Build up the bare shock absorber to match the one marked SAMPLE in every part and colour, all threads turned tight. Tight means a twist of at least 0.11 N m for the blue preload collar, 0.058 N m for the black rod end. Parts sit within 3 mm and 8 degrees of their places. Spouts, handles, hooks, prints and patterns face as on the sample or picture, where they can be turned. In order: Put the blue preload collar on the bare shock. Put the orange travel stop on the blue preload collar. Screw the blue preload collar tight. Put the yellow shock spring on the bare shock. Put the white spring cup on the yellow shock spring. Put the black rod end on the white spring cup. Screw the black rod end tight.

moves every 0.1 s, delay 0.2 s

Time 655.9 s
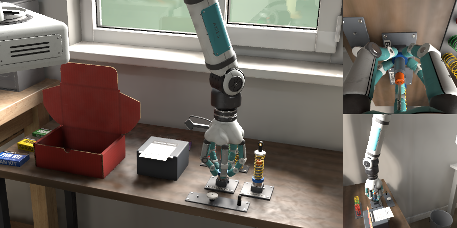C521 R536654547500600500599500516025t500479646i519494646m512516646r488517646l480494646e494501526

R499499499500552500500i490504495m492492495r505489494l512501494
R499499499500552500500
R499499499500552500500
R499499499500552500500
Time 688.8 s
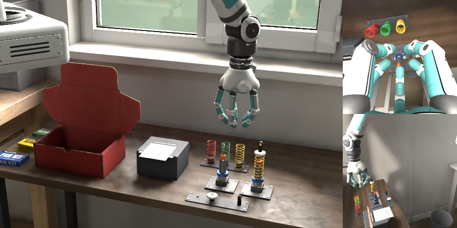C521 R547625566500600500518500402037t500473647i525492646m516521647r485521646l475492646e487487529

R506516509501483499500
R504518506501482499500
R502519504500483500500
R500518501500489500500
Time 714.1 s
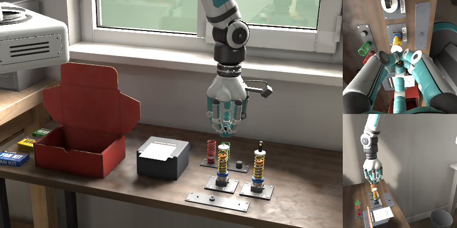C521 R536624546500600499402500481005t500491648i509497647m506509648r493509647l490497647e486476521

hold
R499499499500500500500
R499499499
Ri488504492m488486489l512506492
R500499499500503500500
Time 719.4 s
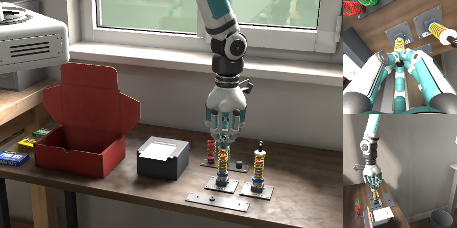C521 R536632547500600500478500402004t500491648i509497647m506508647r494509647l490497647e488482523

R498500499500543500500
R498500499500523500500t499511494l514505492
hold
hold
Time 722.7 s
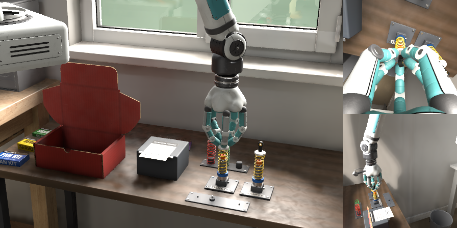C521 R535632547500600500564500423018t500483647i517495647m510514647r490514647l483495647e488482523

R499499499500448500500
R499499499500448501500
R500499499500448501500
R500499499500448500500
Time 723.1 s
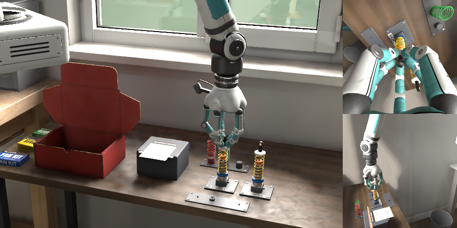C521 R535632547500600500600500500018t500483647i516495647m510514647r490514647l483495647e488482523

R499499499500448500500
R499499500500448500500
R500499500500448500500
R500499499500448500500
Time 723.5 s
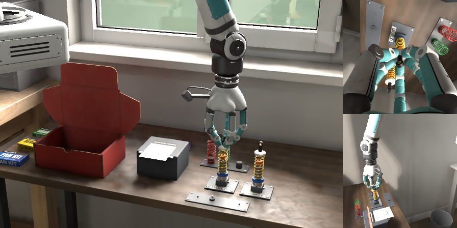C521 R535632547500600500577500563018t500483647i516495647m510514647r490514647l483495647e488482523

R499500499500448500500
R499500499500448500500
R499499499500448500500
R500499499500449500500
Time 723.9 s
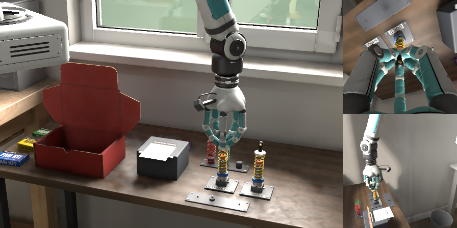C521 R536632547500600500510500600018t500483647i516495647m510514647r490514647l483495647e488482523

R500499499500449500500
R500499499500448500500
R499499499500448500500
R499499499500448500500
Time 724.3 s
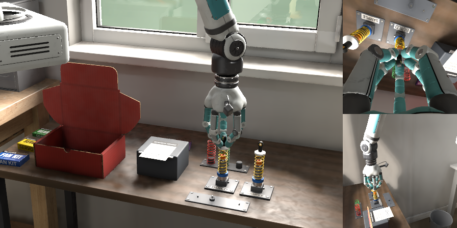C521 R536632547500600500437500578018t500483647i516495647m510514647r490514647l483495647e488482523

R499499499500448500500
R500499499500448500500
R500499499500458500500
R499499499500479500500
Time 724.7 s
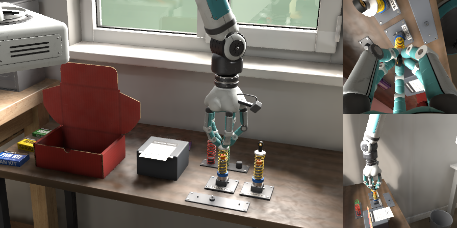C521 R535632547500600500400500510018t500483647i516495647m510514647r490514647l483495647e488482523

R499499499
hold
R500499499500500500500
Rt500503500i497501500m498497500r502497500l503501500
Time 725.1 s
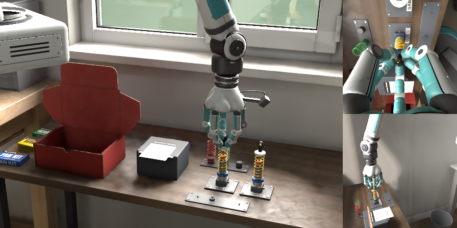C521 R535632547500600500404500472018t500483647i516495647m510514647r490514647l483495647e488482523

R500499499t500505500i495501500m497496500r503496500l505501500
R500499499500501500500t500505500i495502500m497496500r503496500l505501500
Rt500505500i495502500m496495500r504495500l506502500
R500499499500501500500t500505500i495502500m496495500r504495500l506502500
Rt500500499i494502499m496494500r504495499l507502499
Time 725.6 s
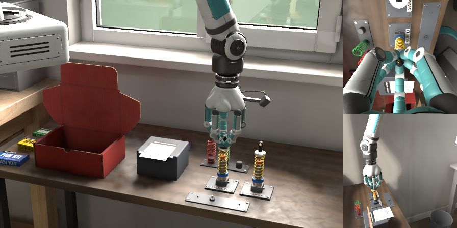C521 R536632547500600500404500472010t500487647i512496647m508510647r492510647l488496647e488482523

R499499499500511500500t500503498i496501497m497496497r503496497
R499500499500531500500t500507496i491502494m494492493r506492494l509503494
R500500499501546500500t500511494i487505491m492489490r508489491l514505490
R500499499500551500500t500511494i485506491m490488490r509487491l516505489
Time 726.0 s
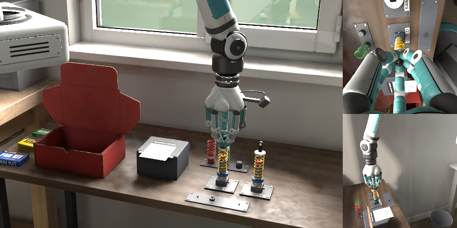C521 R536631547500600500401500486006t500488647i511496648m506508648r494508648l490497649e488482523

R499499499500552500500r508487491l515503490
R499499499500552499500i486506491
R499499499500552500500
R500498499500552500500
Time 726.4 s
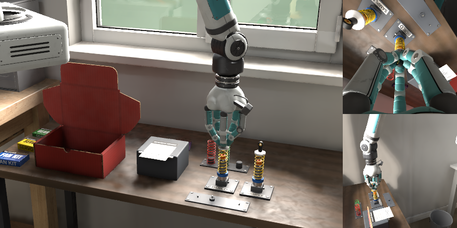C521 R536632547500600500419500558004t500489646i510496647m506508647r494508647l490498647e488482523

R500498499500552500500
R499499499500552500500m491488491l516502490
R499499499500552500500
R499498499500552500500i487507491
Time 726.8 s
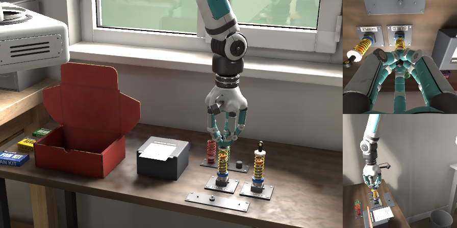C521 R536632547500600500484500599004t500489646i510496647m506508647r494508647l490498647e488482523

R499498499500552500500
R499499499500552500500
R499498499500552500500
R499498499500552500500
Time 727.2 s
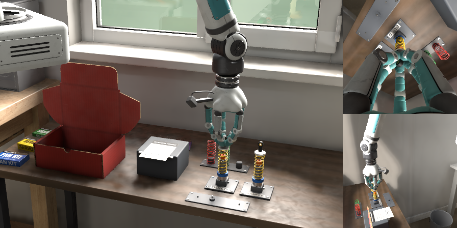C521 R536632547500600500558500581004t500490646i510497647m506508647r494508647l490497647e488482523

R499499499500552500500
R499498499500552500500
R499498499500552500500r508486490l517501490
R499498499500552500500
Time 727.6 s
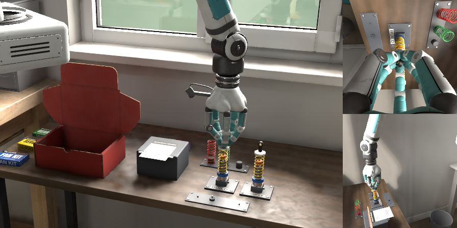C521 R536632547500600500599500516004t500490646i510497647m506508647r494508647l490497647e488482523

R499498499500552499500
R499498499500552499500
R499498500500552500500
R499498500501552500500
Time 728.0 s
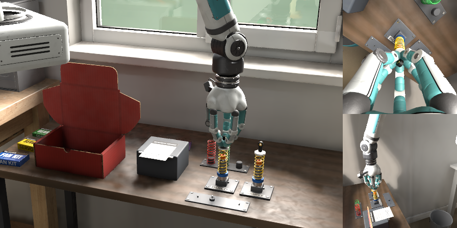C521 R536632547500600500581500441004t500489646i510497647m506508647r494508647l491497647e488482523

R499498499501552500500
R499498500500552500500
R499498500500552500500
R499498500500552499500
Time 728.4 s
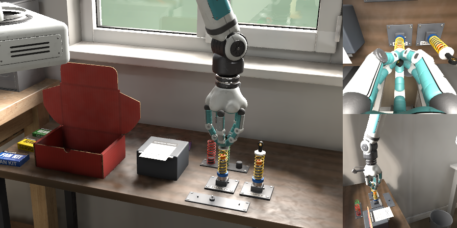C521 R536632547500600500516500401004t500489647i510497647m506508647r494507647l491497647e488482523

R500498500500552500500
R500498500500552500500m490489492r509488491
R500498499500542500500
R500498499500522499500
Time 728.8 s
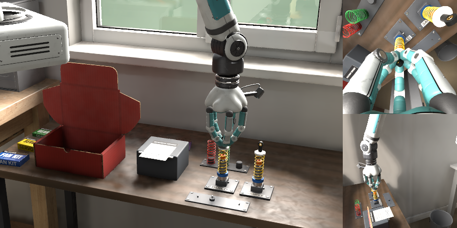C521 R536632547500600500441500419004t500489647i510497647m506508647r494508647l491497647e488482523

hold
R499498500500500500500
hold
hold
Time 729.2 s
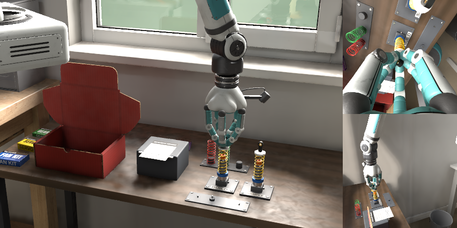C521 R536632547500600500420500440004t500489647i510497647m506508647r494508647l491497647e488482523

Rt500506497i492503496m495493495r505493495l509501495
R500498499t500501500i499500500m499499500r500499500l501500500
R500498499500499500500t500499500i501500500m500501500r500501500l499500500
Rm500501500
R499499499500499500500t500499499i501500499m500500499r500500499l500499499
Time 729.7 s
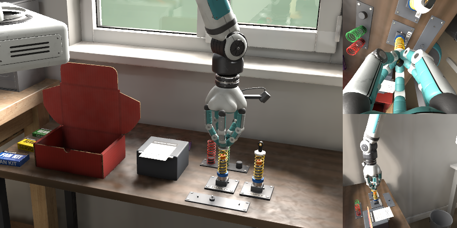C521 R536632547500600500421500439007t500488647i511496648m507509648r493509648l489497648e488482523

Rm501500499r499500499l500499499
R499499499500499500500t500496499i504499499m503503499r497503499l496498499
R500499499501495500500t500496500m504506499r497504499l495498499
R500499499501477500500i503499500m503504499l496499500
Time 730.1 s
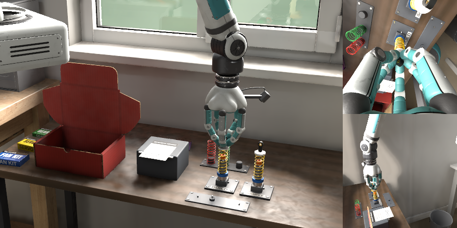C521 R536632547500600500422500438010t500487646i513496647m508510648r493510647l488496647e488482523

R499499499500459500500m501502500
R499499499500450500500
R500499499500448500500
R500499499500448500500
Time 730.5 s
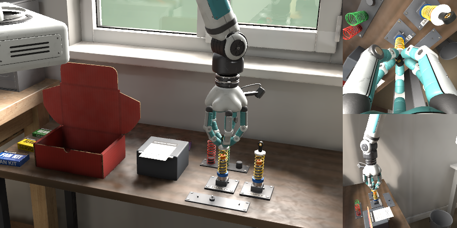C521 R536632547500600500455500411018t500483647i516495647m511514647r490514646l484495647e488482523

R499499499500448500500
R499499499500448500500
R500499499500449500500
R500499499500449500500
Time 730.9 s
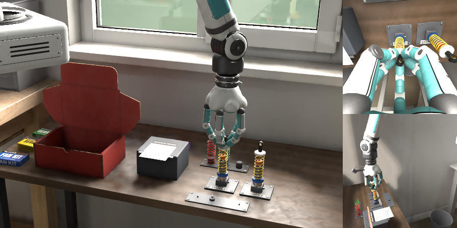C521 R536632547500600500531500405018t500483647i516495647m510514647r490514646l484495647e488482523

R499499499500448500500
R499499499500448500500
R500499499500448500500
R500499499500448501500
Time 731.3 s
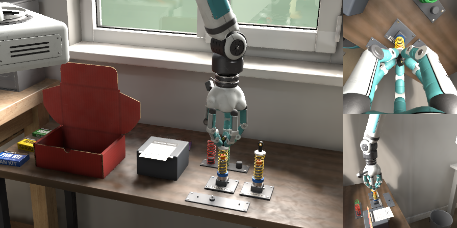C521 R536631547500600500593499463018t500483647i516495647m510514647r490514646l484495647e488481523

R500499499500448501500
R499500499500448500500
R499500499500448500500
R499499500500448500500
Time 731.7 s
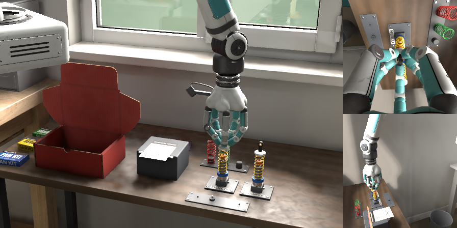C521 R536631547500600500595500531018t500483647i516495647m510514647r490514646l484495647e488482523

R500499500500448500500
R500499499500448500500
R499499499500449500500
R499499499500449500500
